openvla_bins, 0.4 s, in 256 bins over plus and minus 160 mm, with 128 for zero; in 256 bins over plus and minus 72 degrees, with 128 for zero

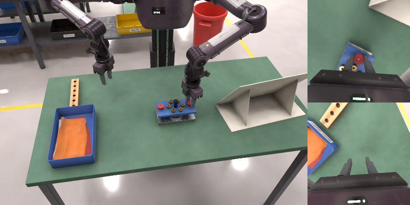R -238 -117 1311, 2 70 72, 46 -64 61, 42. L 183 1 1289, 2 70 72, 50 61 -61, 31. Base. Camera 1872, -1 -70 -72

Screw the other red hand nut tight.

128 128 128 128 128 128 97 128 128 128 129 166 167 0 128 128 128
